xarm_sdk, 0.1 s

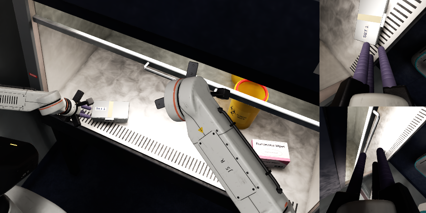R 546 -186 545, 66 19 -73, -14 -92 -37, 32. L 597 239 101, 54 -15 -83, -59 -77 -25, 26. Camera 2 -320 1219, 55 21 -81, 43 -90 6
right.set_servo_cartesian([546.3, -185.6, 545.1, -153.0, -35.3, -25.0])
right.set_gripper_position(233)
left.set_servo_cartesian([597.4, 238.8, 101.2, -163.3, -30.0, -46.3])
left.set_gripper_position(187)

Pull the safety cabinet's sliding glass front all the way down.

right.set_servo_cartesian([569.3, -152.3, 513.7, -156.8, -33.2, -31.4])
left.set_servo_cartesian([561.1, 240.1, 102.3, -163.6, -29.2, -43.7])
